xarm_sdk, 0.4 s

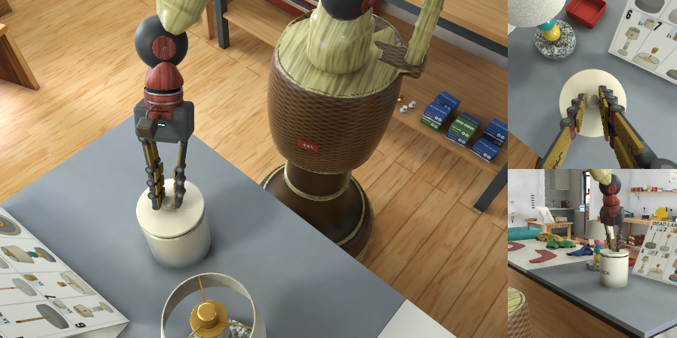R 637 -142 178, 44 13 -89, 29 -96 0, 23. Camera 973 188 867, -53 -25 -81, -41 91 -1
arm.set_servo_cartesian([637.5, -141.9, 177.5, 179.9, -27.5, 17.1])
arm.set_gripper_position(146)

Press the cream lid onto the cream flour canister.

arm.set_servo_cartesian([637.5, -142.2, 163.8, 179.8, -27.7, 17.1])
arm.set_gripper_position(0)
